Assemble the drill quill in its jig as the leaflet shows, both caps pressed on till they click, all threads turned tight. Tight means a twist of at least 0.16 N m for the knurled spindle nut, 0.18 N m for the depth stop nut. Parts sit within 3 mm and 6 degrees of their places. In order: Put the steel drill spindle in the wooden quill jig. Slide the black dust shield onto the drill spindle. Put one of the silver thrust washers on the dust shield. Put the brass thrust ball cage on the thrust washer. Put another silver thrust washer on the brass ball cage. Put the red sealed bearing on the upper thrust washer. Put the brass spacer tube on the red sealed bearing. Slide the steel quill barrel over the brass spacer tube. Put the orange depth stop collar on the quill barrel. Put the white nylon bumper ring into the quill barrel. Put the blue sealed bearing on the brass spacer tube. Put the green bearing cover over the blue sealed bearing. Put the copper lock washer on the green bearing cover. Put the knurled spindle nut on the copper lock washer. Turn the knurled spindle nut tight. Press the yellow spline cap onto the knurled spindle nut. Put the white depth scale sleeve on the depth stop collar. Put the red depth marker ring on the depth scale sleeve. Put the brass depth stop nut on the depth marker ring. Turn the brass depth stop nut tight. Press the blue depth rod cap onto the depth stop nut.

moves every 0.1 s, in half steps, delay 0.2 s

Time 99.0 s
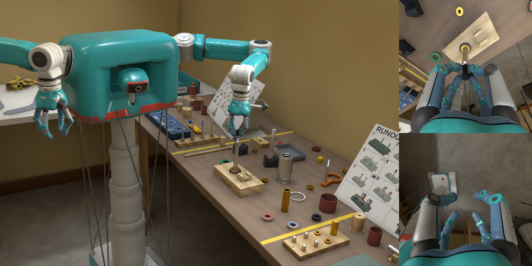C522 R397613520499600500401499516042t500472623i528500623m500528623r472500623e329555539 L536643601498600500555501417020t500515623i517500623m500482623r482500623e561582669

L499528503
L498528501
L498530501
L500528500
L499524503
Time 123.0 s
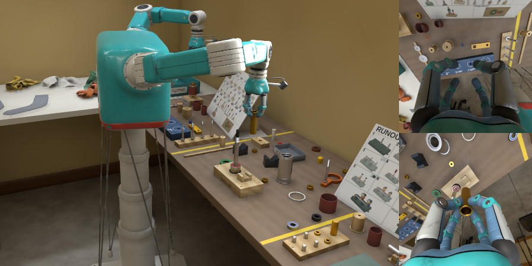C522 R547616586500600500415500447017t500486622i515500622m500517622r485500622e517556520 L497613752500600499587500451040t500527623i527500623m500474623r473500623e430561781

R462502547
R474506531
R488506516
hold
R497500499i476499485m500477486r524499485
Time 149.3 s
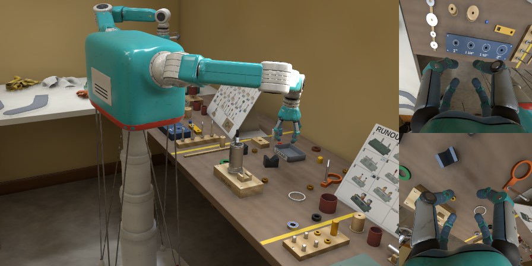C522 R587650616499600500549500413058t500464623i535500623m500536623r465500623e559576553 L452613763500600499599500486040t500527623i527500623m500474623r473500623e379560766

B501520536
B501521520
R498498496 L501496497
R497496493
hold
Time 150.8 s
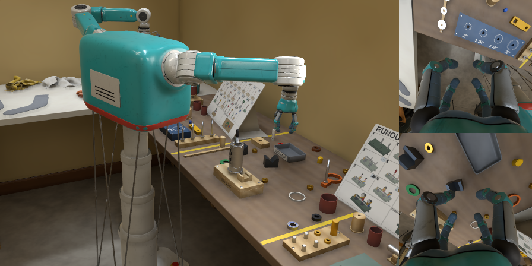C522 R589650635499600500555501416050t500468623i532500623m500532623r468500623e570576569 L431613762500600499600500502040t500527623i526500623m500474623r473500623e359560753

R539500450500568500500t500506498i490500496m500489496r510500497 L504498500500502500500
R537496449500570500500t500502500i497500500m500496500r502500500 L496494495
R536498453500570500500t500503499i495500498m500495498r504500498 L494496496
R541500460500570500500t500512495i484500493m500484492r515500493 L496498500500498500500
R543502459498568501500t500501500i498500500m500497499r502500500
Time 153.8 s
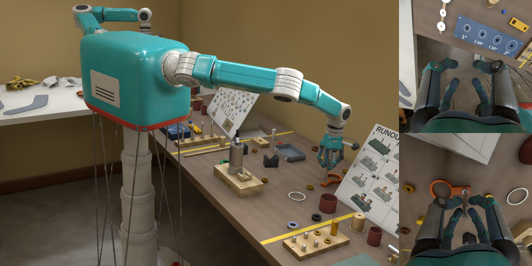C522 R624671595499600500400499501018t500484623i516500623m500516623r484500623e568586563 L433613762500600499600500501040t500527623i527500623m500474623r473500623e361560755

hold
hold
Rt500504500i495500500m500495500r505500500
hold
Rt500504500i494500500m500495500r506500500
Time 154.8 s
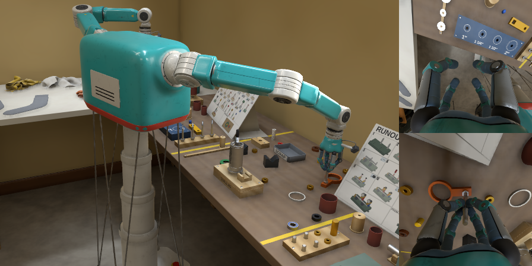C522 R624672595500600500400500501008t500490624i510500624m500511624r489500624e568587563 L433613762500600499600500501040t500527623i527500623m500474623r473500623e361560755

Rt500518487i473500480m500472480r529500480
hold
Rr528500480
Rm500473480r529500479
Rt500517488i473500480m500472479
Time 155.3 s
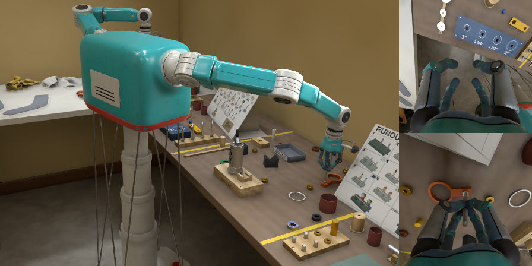C522 R624673595500600500400500501004t500492622i508500623m500509623r491500623e568587563 L433613762500600499600500501040t500527623i527500623m500474623r473500623e361560755

Rt500518488i473500479r530500478
R500486500t500518487i472500478m500471478r530500477
R500466500t500519487m500471477r531500476
R500440500i471500477m499470476
R499414498t500519486r532501475
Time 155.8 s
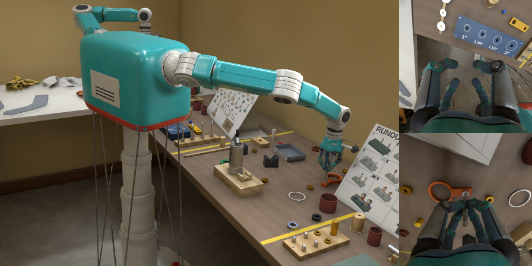C522 R624672595499600500400499501004t500492622i508500622m500509623r491500623e568587563 L433613762500600499600500501040t500527623i527500623m500474623r473500623e361560755

R499398498t500521484i469501473m499467472r534501471
R500388500t500522483i468501472m499466471r536501469
R500386500i468501472m499466470
R500386500i468501472m499466470r536501469
R500386500
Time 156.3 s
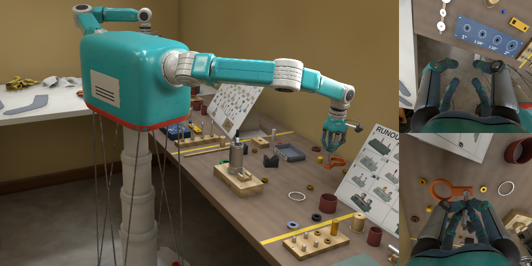C522 R624650595500600500400500501003t500493622i507500622m500509622r491500623e566575558 L433613762500600499600500501040t500527623i526500623m500474623r473500623e361560755

R498384501500498500500
R489402505500490500500
R475428513500476500500
R462460523500466500500
R452484530500462500500
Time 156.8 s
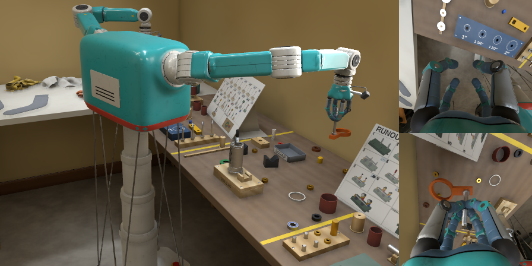C522 R623621596500600500400500498003t500493622i507500622m500509622r491500623e564565555 L433613762500600499600500501040t500527623i527500623m500474623r473500623e361560755

R447498534500462500500i468501473m499466470r536501469
R446504532500462500500i468501473m499466470r536501469
R446506532500462500500i468501473m499466470r536501469e495490493
R446508532500464500500t499521484i468501473m499466470r536501469
R451506533502466499500t499521484i468502473m499466470r536501468 L497498499
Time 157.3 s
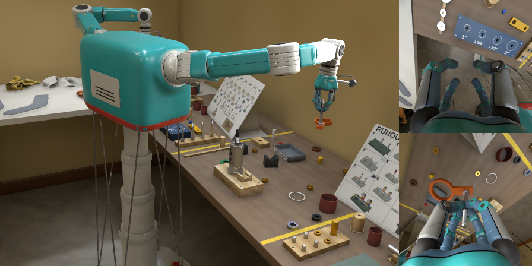C522 R611617604500600500406500465003t500493622i507500622m500509622r491500623e561562552 L433613762500600499600500501040t500527623i527500623m500474623r473500623e361560755

R457506527500470500500t499521484i468502473m498466470r536501469
R465504520501476502500t499521484i468502473m498466470r536502469
R473502514501482502500t499521484i468502473m498466470r536502468
R484500509502488499500t499521484i468502473m498466470r536502468
R493498503t499521484i468502473m498466470r536502468
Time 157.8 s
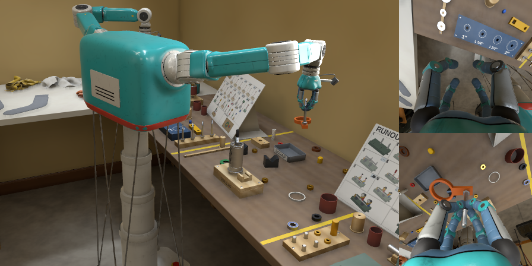C522 R599620611500600500421499439003t500493622i507500622m500509622r491500623e561561551 L433613762500600499600500501040t500527623i527500623m500474623r473500623e361560754

Rt499521484i468502473m498466470r536502469
Rt499521484i468502473m498466470r536502468
Rt499521484i469502473m498466469r536502468
Rt499521484i469502473m498465469r536502468 B496500496
Rt499521484i469502473m498465469r536502468 B484500484
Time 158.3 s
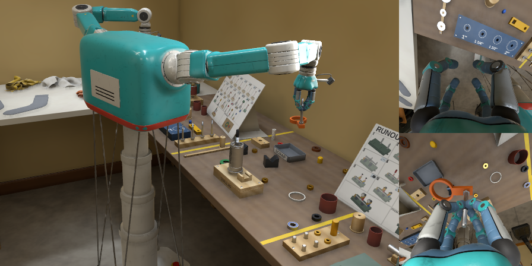C522 R598620613500600500424500435003t500493622i507500622m500509622r491500623e561561551 L433613762500600499600500501040t500527623i527500623m500474623r473500623e360560754

Rt499521484i469502473m498465469r536502468 B468501466
Rt499521484i469502473m498465469r536502468 L492492491 B457501454
R489492490t499521484i469502473m498465469r536502468 L492492491 B454499451
R497496499t499521485i469502474m498465469r536502468 L500498500 B459498452
Rt499521485i469502474m498465469r536502468 B470498458
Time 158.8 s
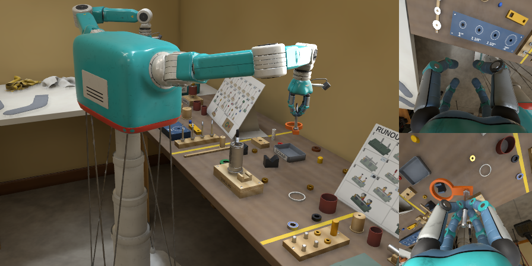C522 R586620594500600500419500441003t500493622i507500622m500509622r491500623e545561535 L433612755500600499600500494040t500527623i527500623m500474623r473500623e360560752

Rt499521485i469502474m498465469r536502468 B485499474
Rt499521485i469502474m498465469r536502468
R501498508t499521485i469502474m498465469r536502468 L500500504
Rt499521485i469503474m498465469r536502468
R497496497500500500500t499521484i469503474m498465468r536502467
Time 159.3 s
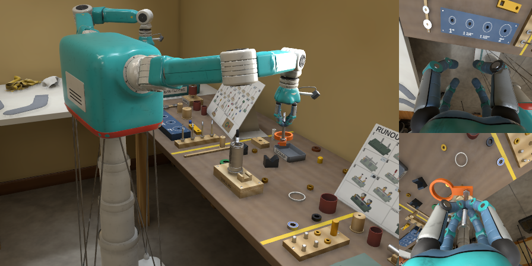C522 R572620570500600500414500449003t500493622i507500622m500509622r491500623e526561516 L436612746500600499599500484040t500527623i527500623m500474623r473500623e363560751

R496494495t499521484i469503474m498465468r536502467 L494496496
Rt499521485i469503475m498465469r536502468
Rt499521485i469503475m498465469r536502468
Rt499521485i469503475m498465469r536502468
Rt499521484i469503474m497465468r536502467
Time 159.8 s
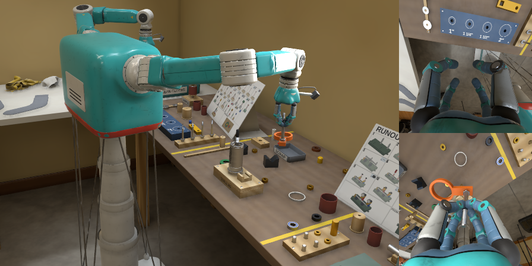C522 R572620570500600500414500449003t500493622i507500622m500509622r491500623e526561516 L436612746500600499599500484040t500527623i527500623m500474623r473500623e363560751

R496496500t499521484i469503474m497465468r536502467 B500500500
R491492504500494500500t499521485i469503475m497465469r536502468
R484488507500486500500t499521485i469503475m497465469r536503468
R471482513502478499500t499520485i470503475m497465469r536503467
R460478518502472499500t499520485i470503475m497465468r536503467
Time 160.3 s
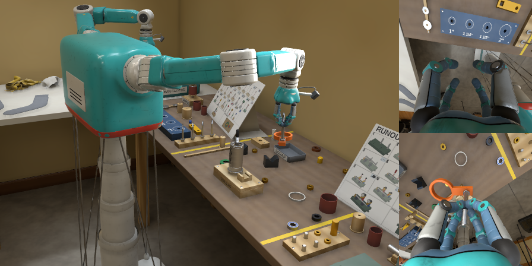C522 R572620571500600500415500448003t500493622i507500622m500509622r491500623e526561516 L436613746500600499599500484040t500527623i527500623m500474623r473500623e363560751

R455476522500466500500t499520485i470503475m497465468r536503467
R453478523500464500500t499520485i470503475m497465468r536503467
R451480524502464499500t499520485i470503475m497465468r536503467
R450482524502464499500t499520485i470503475m497465468r536503467
R448488525500464500500t499520485i470503475m497465468r536503467
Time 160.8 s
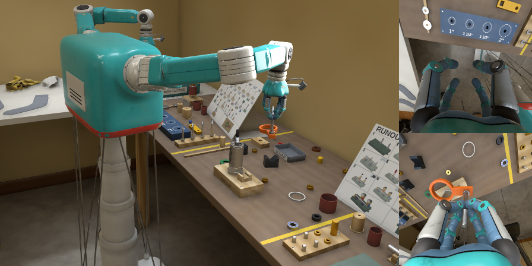C522 R562615576500600500432500427003t500492622i507500622m500509622r491500623e524559515 L436613746500600499599500484040t500527623i527500623m500474623r473500623e363560751

R448494525500464500500t499520485i470503475m497465468r536503467
R451506524501466502500t499520485i470503475m497465468r536503467
R457522521501470502500t499520485i470503475m497465468r536503467
R471546513501480502500t499520485i470503475m497465468r536503467
R485562506t499520485i470503475m497465468r536503467
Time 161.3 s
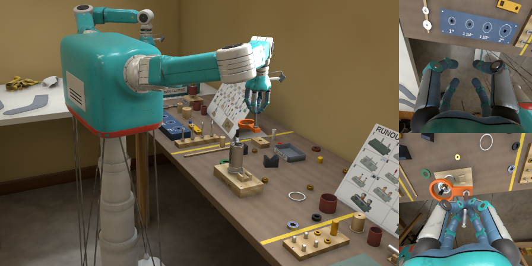C522 R549614583500600501459501409003t500492622i507500622m500509622r491500623e524559515 L436613746500600499599500484040t500527623i527500623m500474623r473500623e363560751

R495558502t499520485i470503475m497465468r536503467
R498542501t499520485i470503476m497465468r536503467
R499524498t499520486i470503476m497465469r536503467
R499510498t499520486i470503476m497465469r536503467
Rt499520486i470503476m497465468r536503467
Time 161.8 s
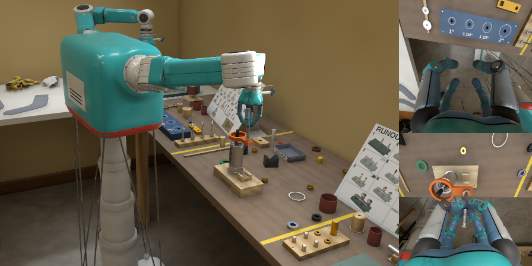C522 R545628585499600501467500405003t500492622i507500622m500509622r491500623e526563516 L436613746500600499599500484040t500527623i527500623m500474623r473500623e363560751

Rt499520485i470503476m497465468r536503467
Rt499520485i470503476m497465468r536503467
Rt499520485i470504476m497465468r536503467
R499498498t499520485i470504476m497465468r536503466
Rt499520485i471504476m497465468r536503466
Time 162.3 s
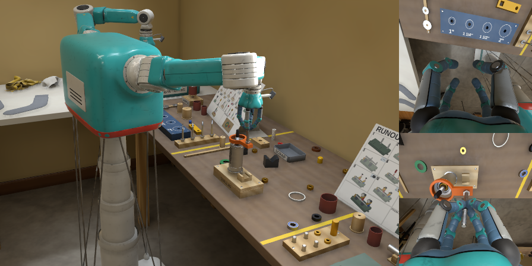C522 R545630585499600501467500406003t500492622i507500622m500509622r491500623e526564516 L436613746500600499599500484040t500527623i527500623m500474623r473500623e363560751

Rt499520485i471504476m497465468r536503466
Rt499520486i471504477m497465469r536503467
R498498501t499520486i471504477m497465469r536503467
R499504503503502501500t499520486i471504477m497465469r536503467
R501512502504504505500t499520486i471504477m497465469r536503467
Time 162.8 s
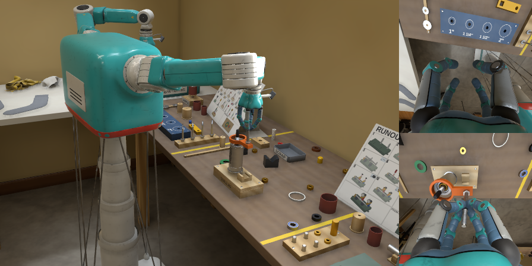C522 R545630584499600501467500406003t500492622i507500622m500509622r491500623e526564516 L436613746500600499599500484040t500527623i527500623m500474623r473500623e363560751

R501516502504502505500t498520485i471504476m497465468r536503466
R498518501503502503500t498520486i471504477m497465468r536503467
R498520501t498520486i471504477m497465469r536503467
R500526500501500502500t498520486i471504477m496465469r536503467
R500534500t498520486i471504477m496465468r536503467e508508508
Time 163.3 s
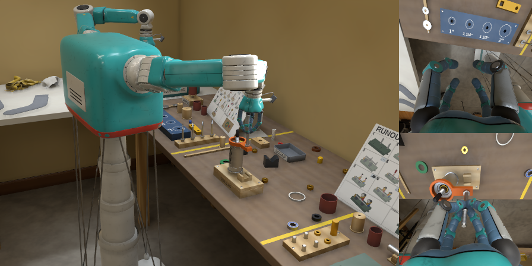C522 R545634585497600503465502406003t500492622i507500622m500509622r491500623e527565516 L436613746500600499599500484040t500527623i527500623m500474623r473500623e363560751

R500538500t498520486i471504477m496465469r536503467
R500538500t498520486i471504477m496465469r536503467
R497540499t498520485i471504477m496465468r536503466
R497540499t498520485i471504477m496465468r536503466
R499542498t498520485i471504477m496465468r536503466
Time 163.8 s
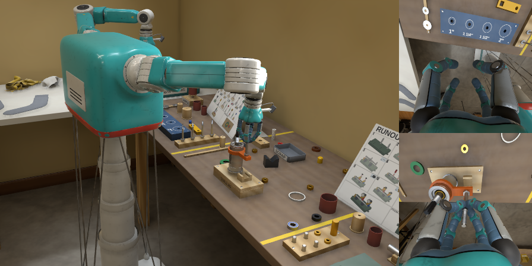C522 R545643585496600503465502406003t500492622i507500622m500509622r491500623e529568518 L436613746500600499599500484040t500527623i527500623m500474623r473500623e363560751

R500542500t498520486i471504477m496466469r536503466
R498538501t498520486i471504477m496466469r536503466
R497530499t498520486i471504477m496466469r536503466
R499522498t498520486i471504478m496465469r536503467
R500516500t498520486i471504478m496465469r536503467
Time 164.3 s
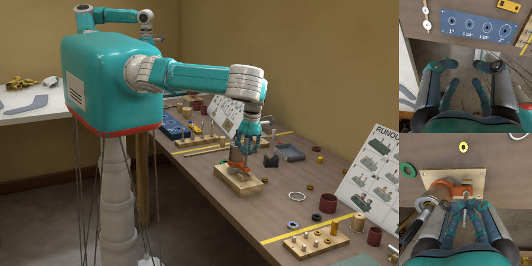C522 R545655585496600503465502406003t500492622i507500622m500509622r491500623e531574519 L436613746500600499599500484040t500527623i527500623m500474623r473500623e363560751

R498512501t498520486i471504477m496465468r536503466
Rt498520485i471504477m496465468r536503466
R499500498t498520486i471504478m496466469r536503467
Rt498520486i471504477m496466469r536503466
Rt498520486i471504477m496466469r536503466
